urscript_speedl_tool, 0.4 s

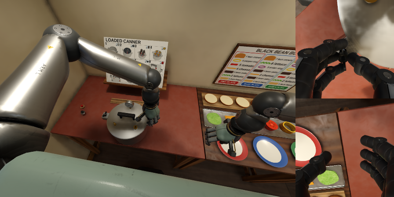R 338 581 174, 0 100 1, -98 -1 22, 45, tips 0 -30 145, 23 32 147, 0 32 147, -23 33 147. L 14 602 301, 1 100 -2, -66 2 75, 11, tips 0 13 144, 23 -5 146, 0 -16 146, -23 -4 146. Base. Camera 1589, 0 80 60, 100 0 0

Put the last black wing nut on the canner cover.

speedl(in_tool([0.000, 0.000, 0.000, 0.00, 0.00, 0.00]), a=5) # right
rq_move(163) # right
set_thumb([0.000, 0.000, 0.000]) # right
set_index([0.000, 0.000, 0.000]) # right
set_middle([0.000, 0.000, 0.000]) # right
set_ring([0.000, 0.000, 0.000]) # right
speedl(in_tool([0.000, 0.001, 0.011, 0.00, 0.00, 0.00]), a=5) # left
rq_move(255) # left
set_thumb([0.000, 0.000, 0.000]) # left
set_index([0.000, 0.000, 0.000]) # left
set_middle([0.000, 0.000, 0.000]) # left
set_ring([0.000, 0.000, 0.000]) # left
set_base([0.000, 0.000, 0.000])
